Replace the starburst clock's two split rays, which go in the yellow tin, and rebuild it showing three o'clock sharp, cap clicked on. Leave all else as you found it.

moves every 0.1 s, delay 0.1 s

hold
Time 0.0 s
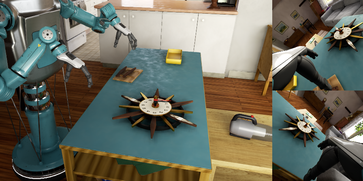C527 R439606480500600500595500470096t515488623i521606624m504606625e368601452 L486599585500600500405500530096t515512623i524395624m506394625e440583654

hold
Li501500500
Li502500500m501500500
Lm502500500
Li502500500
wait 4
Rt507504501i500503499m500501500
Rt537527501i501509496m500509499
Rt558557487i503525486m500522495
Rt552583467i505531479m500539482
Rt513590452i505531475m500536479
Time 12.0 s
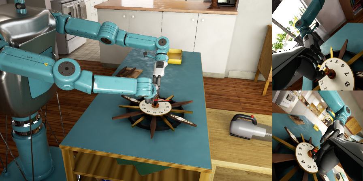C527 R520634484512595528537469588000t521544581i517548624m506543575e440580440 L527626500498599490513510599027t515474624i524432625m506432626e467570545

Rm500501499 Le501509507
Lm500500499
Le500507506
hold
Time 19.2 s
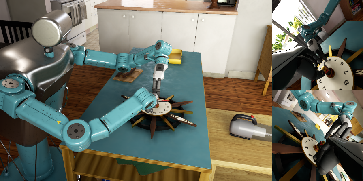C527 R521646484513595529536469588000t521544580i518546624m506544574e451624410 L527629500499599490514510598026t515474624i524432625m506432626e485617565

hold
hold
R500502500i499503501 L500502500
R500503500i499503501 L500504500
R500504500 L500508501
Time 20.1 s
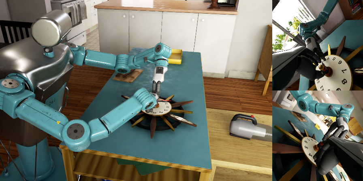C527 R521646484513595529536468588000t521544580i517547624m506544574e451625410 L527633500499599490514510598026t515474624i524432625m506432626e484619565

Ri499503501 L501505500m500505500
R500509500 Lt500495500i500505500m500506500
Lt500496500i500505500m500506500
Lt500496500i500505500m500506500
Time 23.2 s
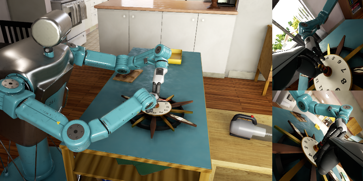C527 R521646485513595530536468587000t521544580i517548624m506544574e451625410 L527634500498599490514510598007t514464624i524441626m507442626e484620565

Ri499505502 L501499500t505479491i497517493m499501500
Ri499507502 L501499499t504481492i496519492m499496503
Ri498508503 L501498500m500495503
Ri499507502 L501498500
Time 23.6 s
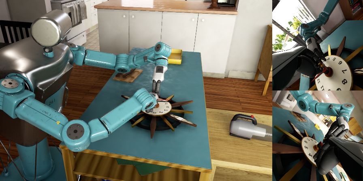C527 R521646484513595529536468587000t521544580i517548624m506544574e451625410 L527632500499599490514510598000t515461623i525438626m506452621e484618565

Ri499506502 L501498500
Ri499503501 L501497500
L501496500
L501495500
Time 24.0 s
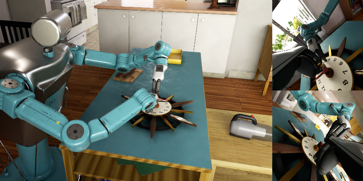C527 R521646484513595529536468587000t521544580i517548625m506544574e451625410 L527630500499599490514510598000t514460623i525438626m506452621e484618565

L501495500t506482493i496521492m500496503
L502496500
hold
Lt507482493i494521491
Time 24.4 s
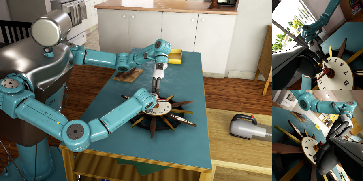C527 R521646484513595529536468587000t521544580i517548624m506544574e451625410 L527628500499599490514510598001t514460623i526438626m506451623e485616565

hold
Lt507481492i494522490m500499500
hold
Li496523490m500497501
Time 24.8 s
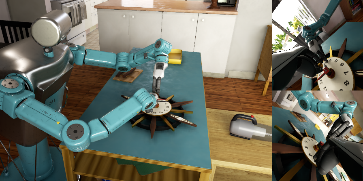C527 R521646484513595529536468587000t521544580i517548624m506544574e451625410 L527628500499599490514510598001t515460623i524438626m506451623e485616564

L502502500
L502503500
Li498524490m501495503
hold
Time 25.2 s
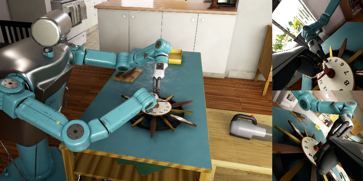C527 R521646484513595529536468587000t521544580i517548624m506544574e451625410 L527628500499599490514510598001t516461623i522437626m505451622e485616564

hold
hold
Ri499504501 L498495503t506483493i495520492
L494490507500501500500t506487495i495518494m500496502
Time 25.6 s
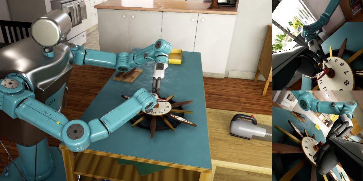C527 R521646484513595529536468587000t521544580i517548624m506544574e451625410 L527628500499599490514510598001t515460623i526438626m506449624e485616564

L484490515500502500500t506489496i496516494
R500514501i499505502 L474494523500503500500t506491497i496515495m500495502
Ri499506502 L466499529500503501500t505492497i497514495
L461503533500504501500m500499500
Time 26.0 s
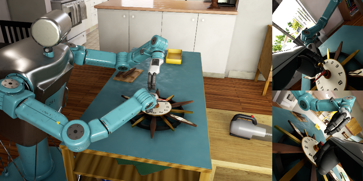C527 R521646485513595529536468587000t521544580i517547624m506544574e451625410 L520624506499599490517510598004t516461623i525438626m506446625e483618571

L459508536500504501500t504492497m500505497
L458511536500504501500i497512496e475515543
Ri499505501 L458515535500504501500t503492498m500504498
L459518535500504501500m500501499
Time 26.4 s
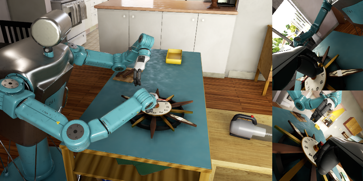C527 R521646484513595529536468587000t521544580i517548625m506544574e451625410 L503626520499599489522510597005t517463624i525439626m506448624e475625588

Ri499504501 L461522534500504502500m500499500
L462526532501504502500
L465531529500504501500
L470535526500503501500
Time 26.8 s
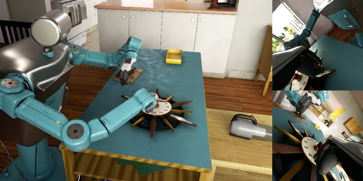C527 R521646485513595530536468587000t521544580i517548624m506544574e451625410 L486635534498599490527510596006t517465624i524440626m506448623e460630605

Ri499503501 L478537520500503501500
L485535513
Ri500502501 L492529507
L497523504
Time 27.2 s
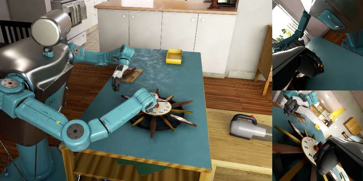C527 R521646485513595530536468587000t521544580i517548624m506544574e451625410 L476649543497599489530511595006t517465624i524440626m506448623e443631617

L500517501t502491497i499510497
Ri499504501 L501513500
hold
hold
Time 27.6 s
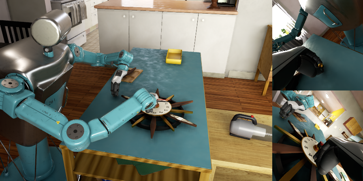C527 R521646484513595529536468587000t521544580i517547624m506544574e451625410 L475656544497599489530511595005t517464624i524439626m506448623e439633618

Ri499505501
Ri499506501
hold
L501501500
Ri499507502
hold
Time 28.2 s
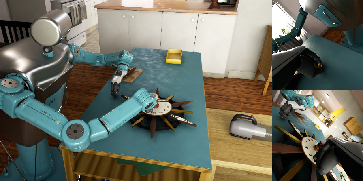C527 R521646484513595529536468587000t521544580i517547624m506544574e451625410 L475656544497599490530510595005t516464624i525439626m506448623e439633618

hold
Lt501496499i498506498
Lt500499500i500501500
Ri499507502 Lt500501500i500499500m500499500
Lt500502500i500499500m500498500
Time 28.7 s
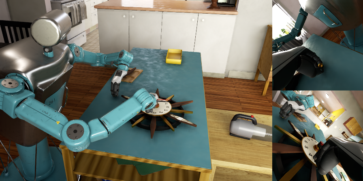C527 R521646484513595529536468587000t521544580i517547624m506544574e451625410 L474656544497599490530511595006t516464624i525438626m506448623e439633618

Lt500503500i500498500m500497500
Lt500503500i500498499m500497500
Lt500507500i500495499m500491501
Lt499509500i499497499m500491501
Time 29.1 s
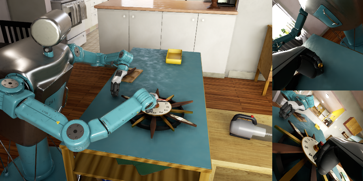C527 R521646484513595529536468587000t521544580i517548624m506544574e451625410 L474656544497599490530511595011t516466624i525436626m506444623e439633618

Lt499509501i499499500m500492502
Lt499508501
Ri499507502 L502500500m500498501
L502497500t499505501
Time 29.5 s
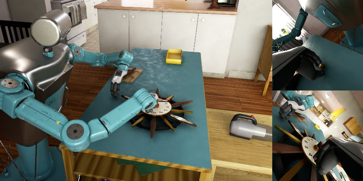C527 R521646484513595529536468587000t521544580i517548624m506544574e451625410 L474656544497599490530511595023t515473624i524434626m506436625e439633618

L501492500
L501486500t500497500
L501483500t500495500
L501484500
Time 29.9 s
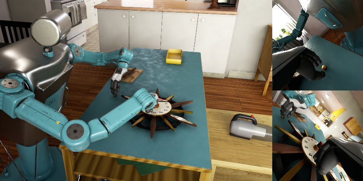C527 R521646484513595529536468587000t521544580i517548625m506544574e451625410 L475651544497599490530511595026t515476625i524434626m506435625e441632618

L501489501
L501495500
hold
hold
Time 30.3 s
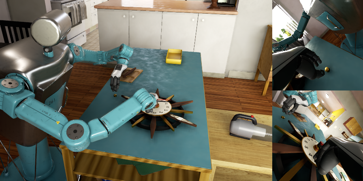C527 R521646484513595529536468587000t521544580i517548625m506544574e451625410 L474647544497599490530511595022t515472625i524434626m506435625e442630618

hold
Li500499500
Lt500507501i499491502m500506495
Lt500520502i497477502m499518481
Lt500533500i495467500m499522463
Ri499506502 Lt501533497i493469496m500514458
Lt500523496m500505472
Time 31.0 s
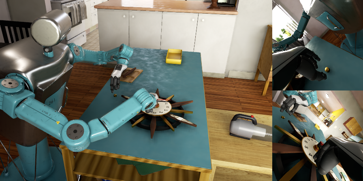C527 R521646484513595529536468587000t521544580i517548625m506544574e451625410 L474647544497599490530511595042t515489627i522413628m505452606e443630618

Li496493497m501501487
Lm501500495
Ri499504501 Li499497499m501499496
Ri499506502
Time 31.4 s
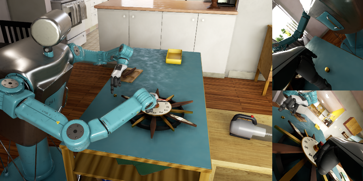C527 R521646484513595529536468587000t521544580i517548625m506544574e451625410 L474647544497599490530511595069t515512623i516398625m506458577e443630618

hold
Ri499507502
Ri499506502 L503501500t501492501i500504501
L507499496t501486502i500509502
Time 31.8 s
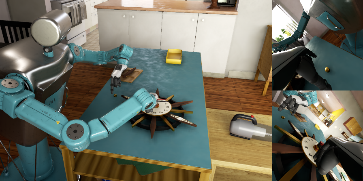C527 R521646484513595529536468587000t521544580i517548625m506544574e451625410 L474647544497599490530511595072t515512623i515395624m506456575e443630618

L512497491t500484501i500511501
Ri499504501 L519495485t500486500i500513500
L525493481501499500500t500489500i500511500
L532490475502498500500t500487500i500512500
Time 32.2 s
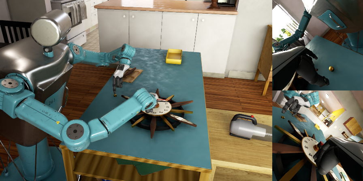C527 R521646484513595529536468587000t521544580i517548625m506544574e451625410 L479646540497599490531511595049t515496624i515407625m506456575e448632614

Ri499506502 L536488471502498500500t500485500i500513500
Ri499507502 L538486469501497500500i500512500
L538486468501496499500t500490500i500512500
Ri499505501 L538486468502496499500t500501500i500502500m500500499
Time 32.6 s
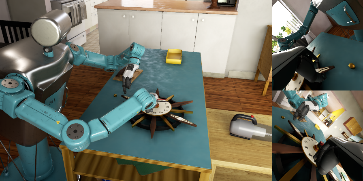C527 R521646484513595529536468587000t521544580i517548625m506544574e451625410 L493640529497600492528508596026t515481624i515422625m506456575e465632599

L539487468502496499500t500496499i500506499m500500497
Ri499506501 L539487469502496499500t500499500i500504500m500501500
Ri499507502 L539487469502496499500t500499500i500503500
L537489470503496499500t500495499i500505499m500500499
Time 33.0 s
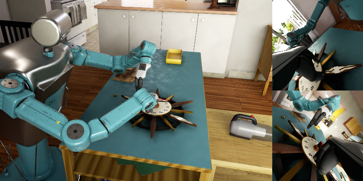C527 R521646485513595529536468587000t521544580i517547624m506544574e451625410 L508634515498600495522505597019t515477624i516429625m506456573e477626582

L534492473503496499500t499500500i500501500m500499500
L529495477502496499500t500496499i500504499
L524498482501496499500t500501501i500499501
L518503487t500498500i500502500
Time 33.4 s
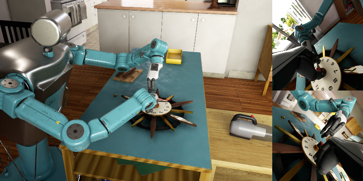C527 R521646484513595529536468587000t521544580i517548624m506544574e451625410 L522630503498600500517501599015t515475624i516432625m507456573e484617566

L512506492500499499500t500502501i500498501m500500501
Ri498507502 L506505497t500501500
Ri498508502
Ri499507502
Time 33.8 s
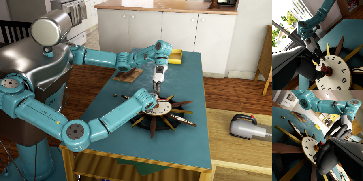C527 R521646484513595529536468587000t521544580i517548624m506544574e451625410 L527631499499600500515500599016t515475624i516432626m507456574e485614561

hold
hold
L502503500
L502506500500499500500
L501510500
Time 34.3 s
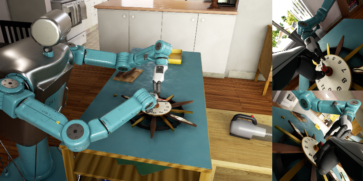C527 R521646484513595529536468587000t521544580i517548625m506544574e451625410 L527631499500600500515500599017t515475624i516431626m507456574e485615562

L501513500
L501513500
L501511500i499502499
L502509500t500495500i499506499
